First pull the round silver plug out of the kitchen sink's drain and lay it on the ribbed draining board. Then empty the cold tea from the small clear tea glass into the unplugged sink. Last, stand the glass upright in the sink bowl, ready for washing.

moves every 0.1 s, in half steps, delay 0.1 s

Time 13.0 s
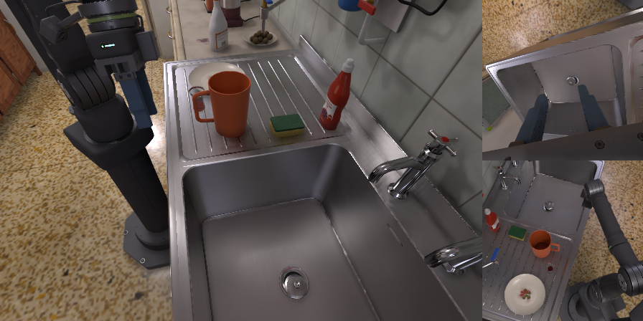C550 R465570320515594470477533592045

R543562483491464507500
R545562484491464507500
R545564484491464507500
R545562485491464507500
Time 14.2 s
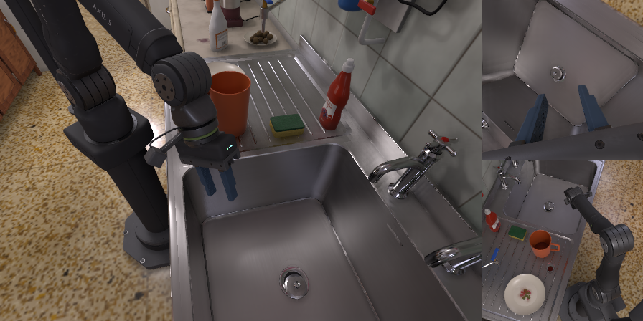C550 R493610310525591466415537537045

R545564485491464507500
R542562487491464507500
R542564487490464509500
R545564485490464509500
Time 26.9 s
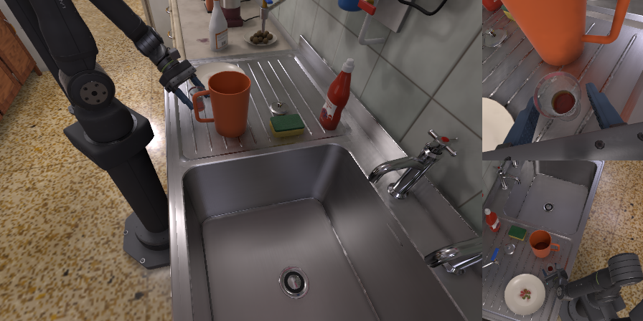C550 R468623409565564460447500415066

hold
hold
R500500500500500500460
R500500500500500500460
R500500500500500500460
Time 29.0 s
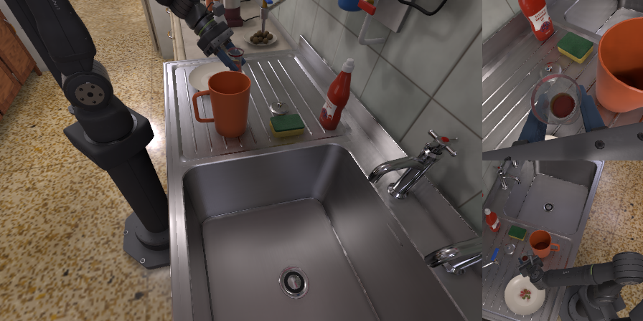C550 R505595418568565466456500410040

R592470446
R587478438
R586484431
R583492427498502499500
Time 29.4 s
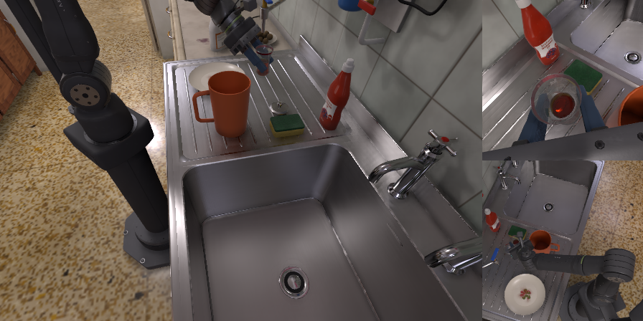C550 R524590405569565467456500410040

R580498422
R579504420501504498500
R575512420
R573520415
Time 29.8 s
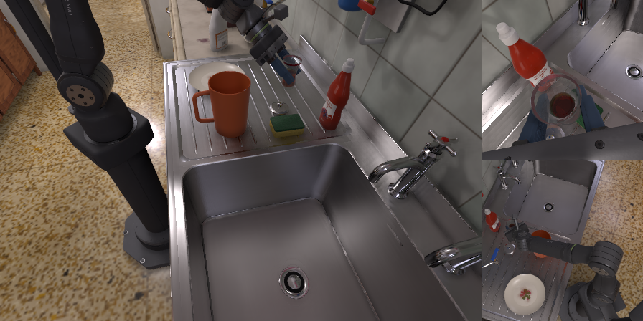C550 R541590388568564466454501411040

R564526416
R558534413499500502500
R550542412
R543546409501500503500
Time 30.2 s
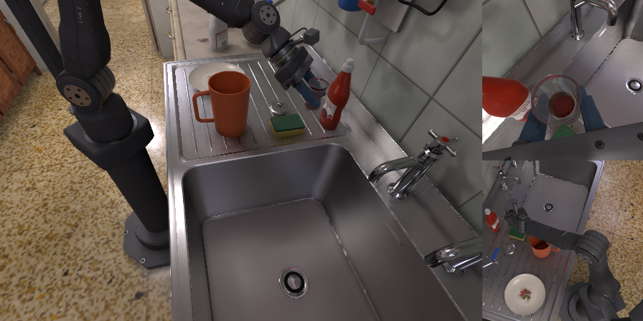C550 R553597370568565465455500411040

R533552407502498501500
R526556409500496500500
R519560409500496500500
R515564409500496500500
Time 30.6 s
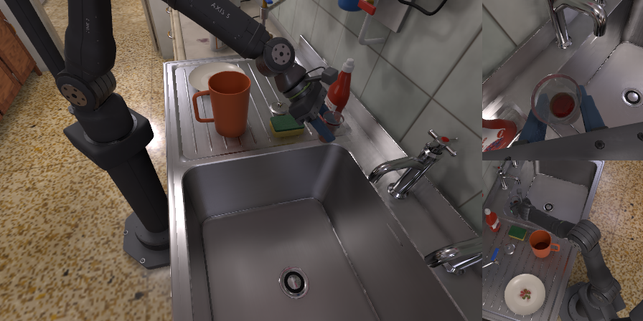C550 R559609350568566467457500410040

R511564414
R507572412500498500500
R505574418
R503576422
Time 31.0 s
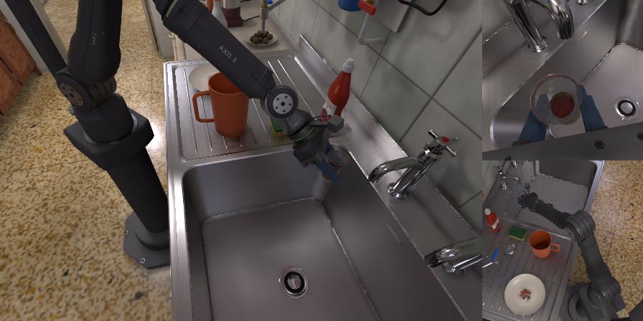C550 R561623332569565469458500409040

R503582423499500497500
R502582430
R504586435500502500500
R504590437500506500500
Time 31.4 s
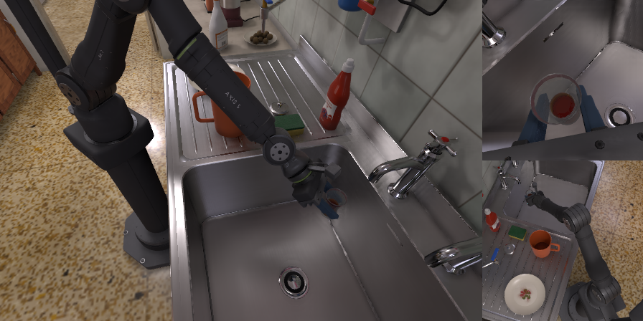C550 R562641317569565468458501409040

R503596439498508499500
R503592443498508499500
R504596448498508499500
R502592451498508499500
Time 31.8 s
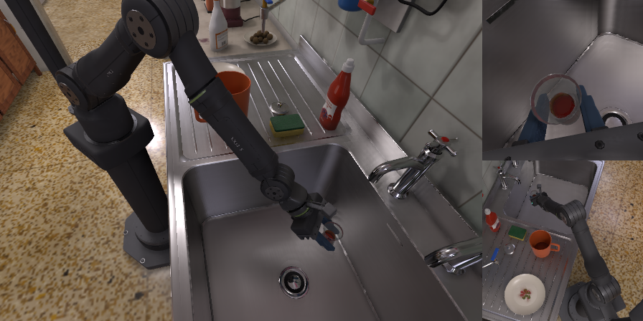C550 R562662305568565465453500412040

R499582459500508500500
R500566468500506500500
R499550476500504500500
R500534485
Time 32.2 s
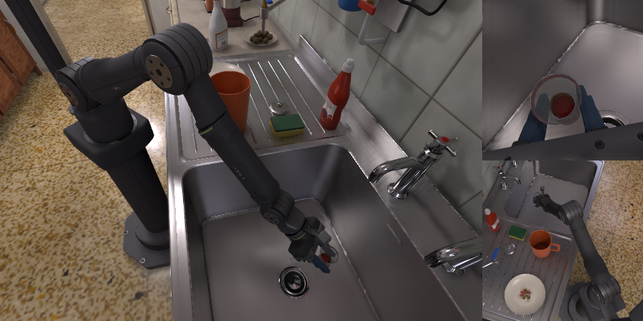C550 R562677298566565461449500414040

R499516491498502499500
hold
hold
hold
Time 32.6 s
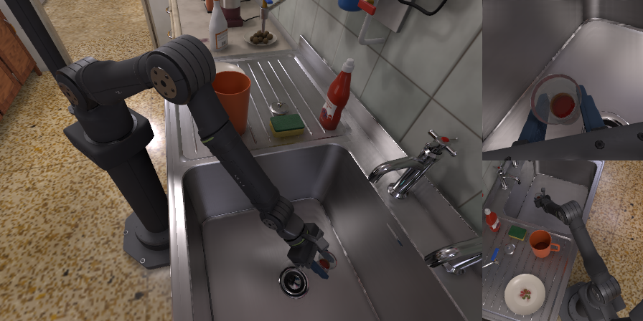C550 R562679297566564460449500414040

hold
R500498500509508495500
R502498501516516487500
R502498501526526478500
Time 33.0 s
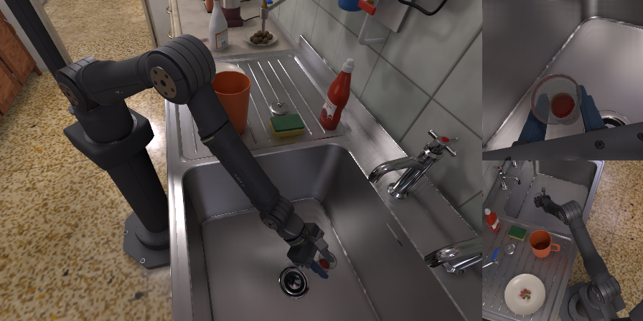C550 R563678297566563460444507417040

R500500500533534472500
R501498498542542465500
R503498499546544460500
R502496501549544459500
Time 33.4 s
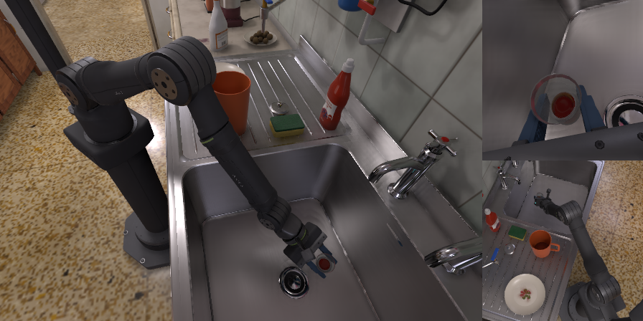C550 R563678297570558458430543443040

R500498500549544459500
R500498500546540460500
R501500498543534463500
R501498498539530468500
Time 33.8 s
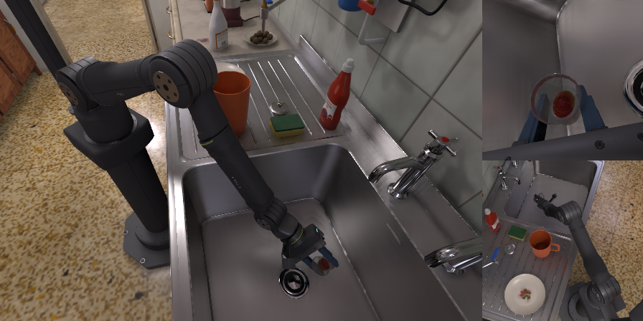C550 R563678297573552456436575483040

R501498498538528470500
R502496501535526473500
R500498500533524472500
R500498500530522473500
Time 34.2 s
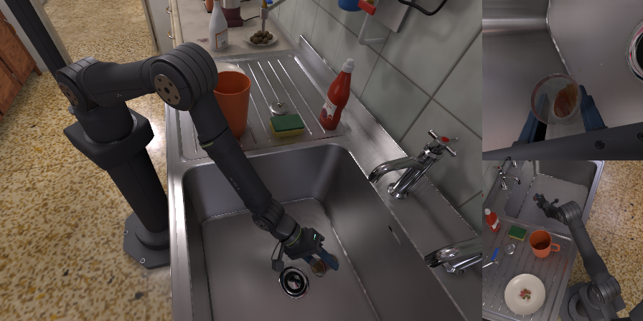C550 R563677296575548455454587515040

R501498498532520474500
R502498501531520476500
R500498500531520476500
R500500500532520474500
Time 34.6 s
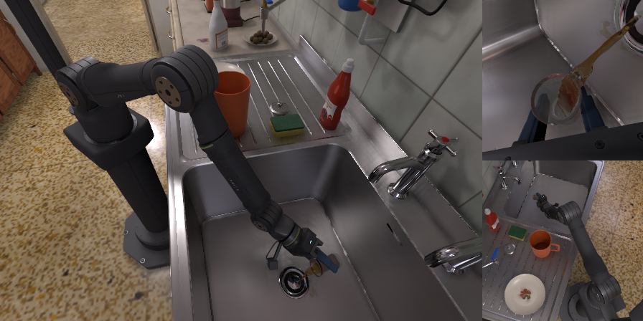C550 R563677296577544454475588541040

R501498498533520472500
R500498500533520472500
R500498500535520471500
R500500500535520471500
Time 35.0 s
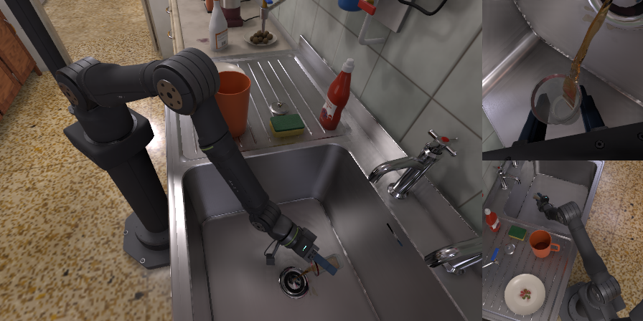C550 R563677296579539453500577564040

R500498500535518471500
R502498501535516473500
R500498500532516474500
R500498500526514478500
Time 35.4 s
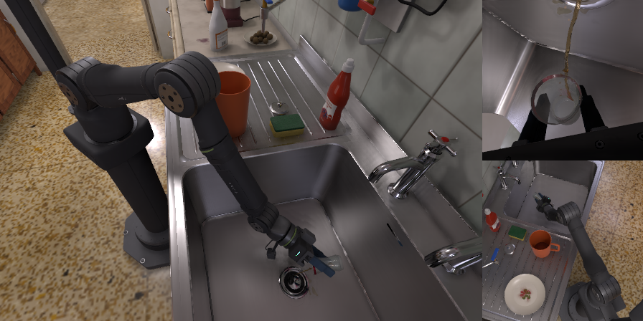C550 R564676296580535452523556579040

R500500500519508484500
R500500500510504491500
hold
hold
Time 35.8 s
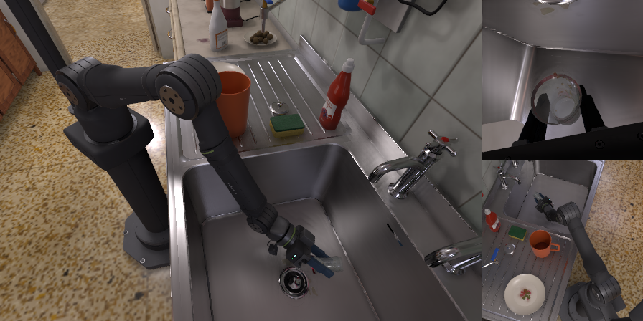C550 R564676296581533452530547583039

hold
hold
R500500500483492515500
R500502500464482531500
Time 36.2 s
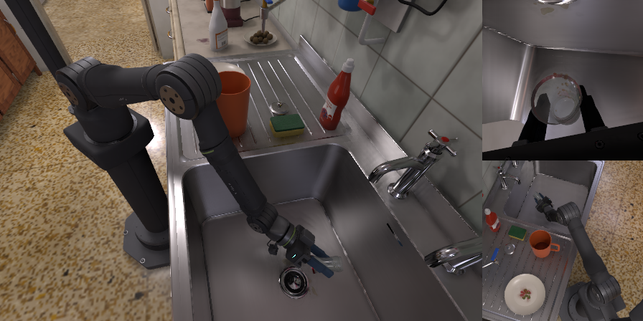C550 R563676296581534452527552581039

R500502500449474542500
R500502500443470546500
R499502502434464553500
R497502501430458556500
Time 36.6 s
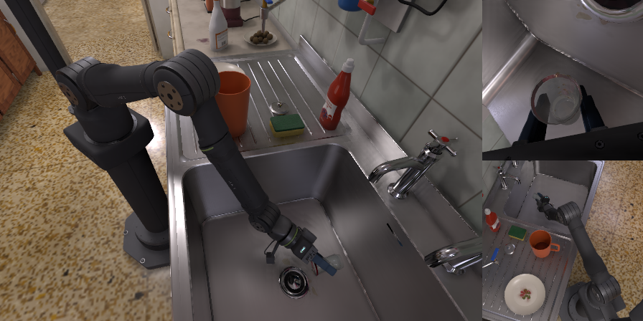C550 R563677296578542453488584554039

R497504501427454559500
R498504499426450561500
R499504502424444562500
R498502499426442561500
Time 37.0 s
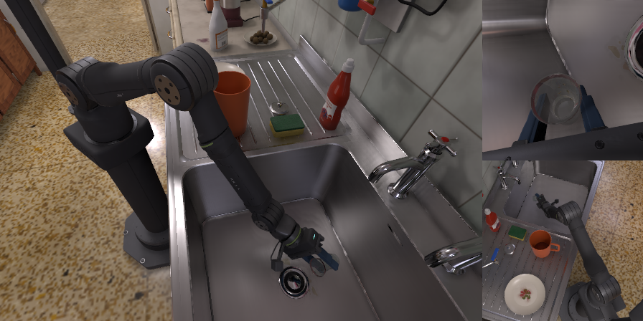C550 R563678296574551456440580493039

R499502502430444556500
R499502502433442555500
R497502501441446552500
R497502501445448545500
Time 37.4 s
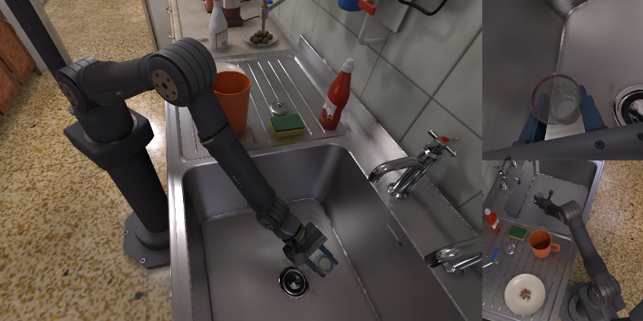C550 R563678297569560459431535436039

R499502502452452539500
R500504500461460532500
R506512502480478518500
R511526504493492508500
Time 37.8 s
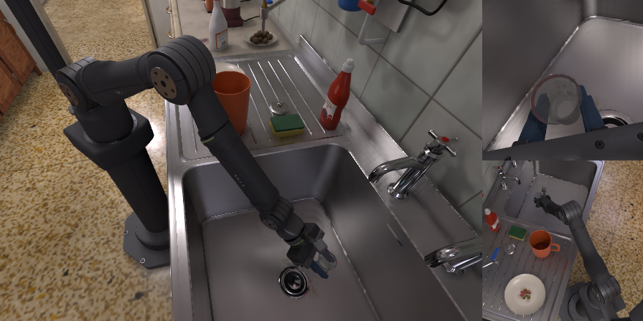C550 R563680297566564461448501414039

R515542506499498502500
R517552505500498500500
R514548503
R507538503
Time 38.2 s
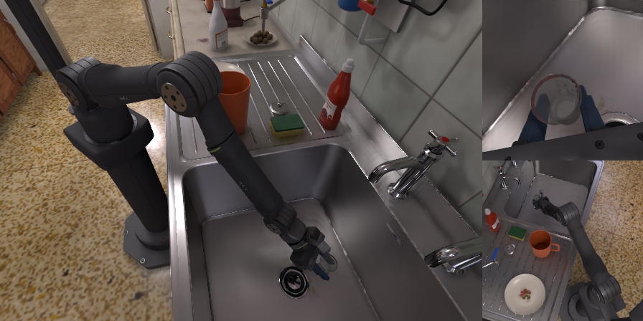C550 R566689298566565462450500414039

R504526501
R501520503
R500508500
hold
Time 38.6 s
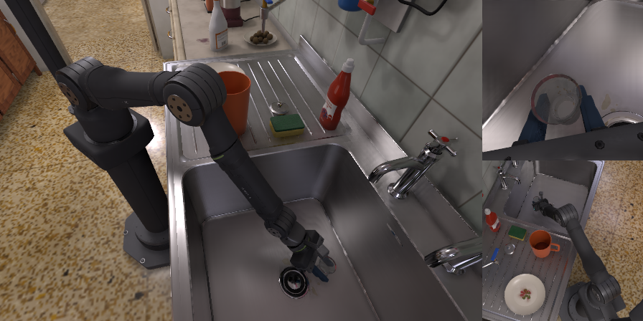C550 R567693298566564461450500414039

R498504499500498500500
hold
hold
R500500500
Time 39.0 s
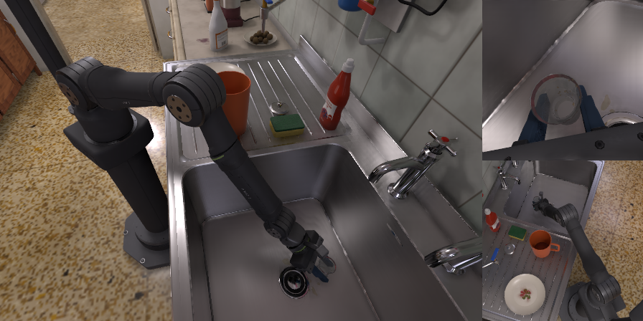C550 R567693298566564462450500413039

hold
hold
hold
R500500500500500500527
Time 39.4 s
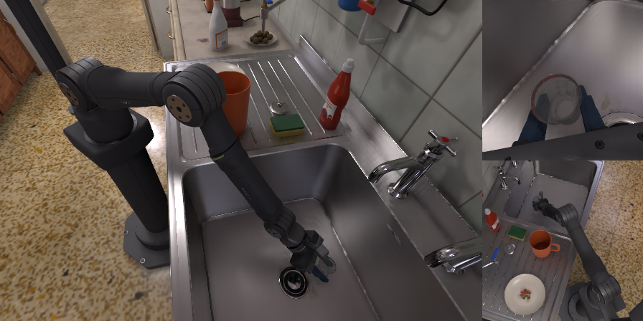C550 R567693298566564462450500413039

hold
hold
hold
hold
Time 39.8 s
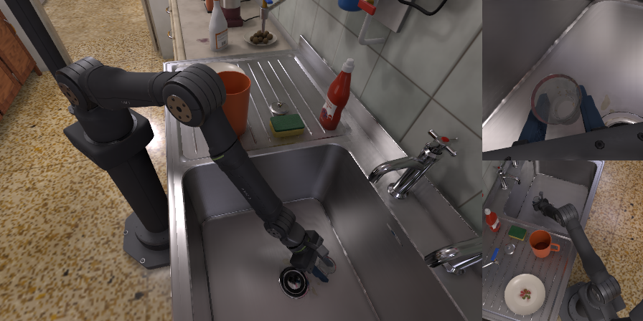C550 R567693298566564462450500413058

hold
R500500500500500500540
R494492504500500500540
R483482510500500500523
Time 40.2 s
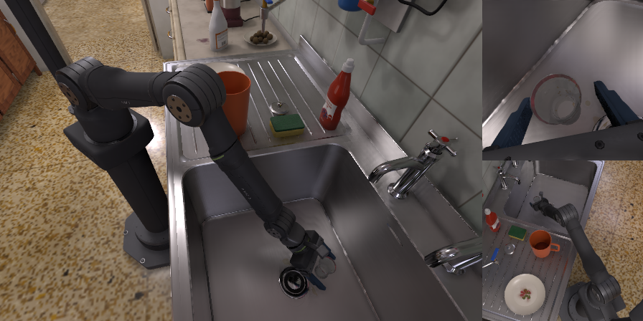C550 R566693298566564462450500413107

R472464517
R463450522501500503500
R461430521505500509500
R464414520507500514500
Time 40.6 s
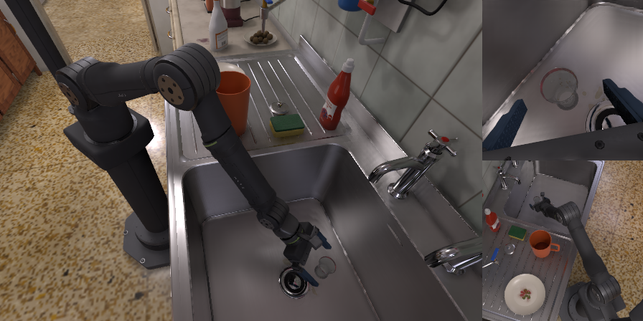C550 R559683302565566463450500413110

R472404517512500520500
R480404513514500525500
R486410507514500525500
R489422506513500522500
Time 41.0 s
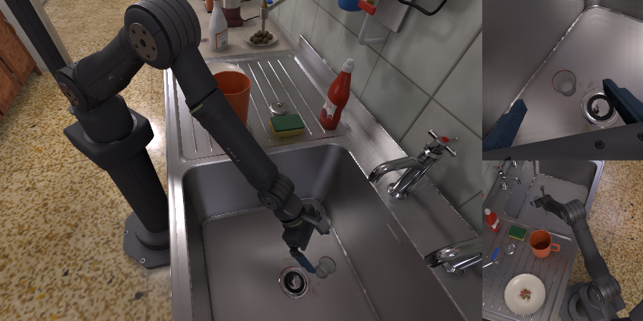C550 R554663305554578469450500413110

R491440505510502517500
R492458503508500512500
R495478502
R500492500501500503500
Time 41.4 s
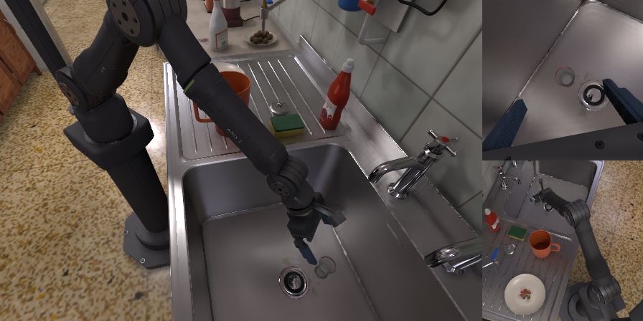C550 R553653306546585474450500413110

hold
hold
hold
hold
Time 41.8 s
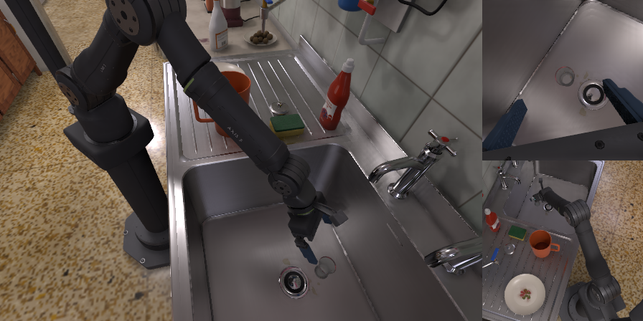C550 R553653306546585474450500413110

hold
hold
hold
hold
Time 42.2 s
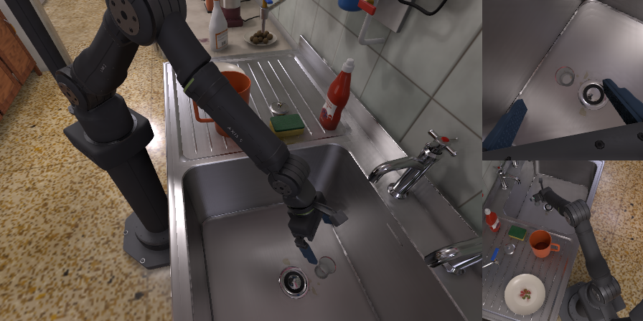C550 R553653306546585474450500413110

hold
hold
hold
hold
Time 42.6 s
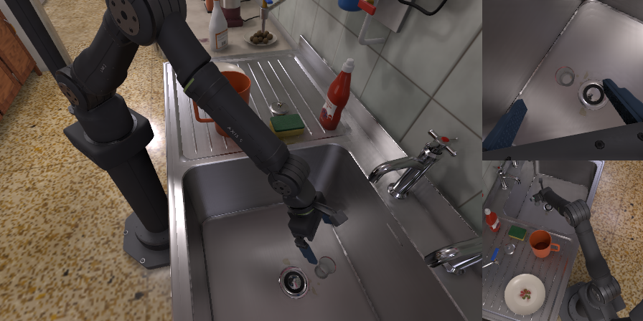C550 R553653306546585474450500413110

hold
hold
hold
hold
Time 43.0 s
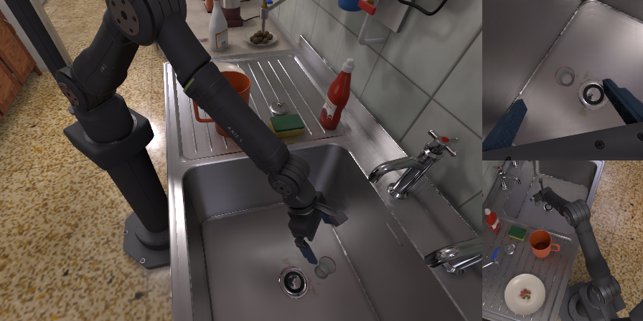C550 R553653306546585474450500413110

done
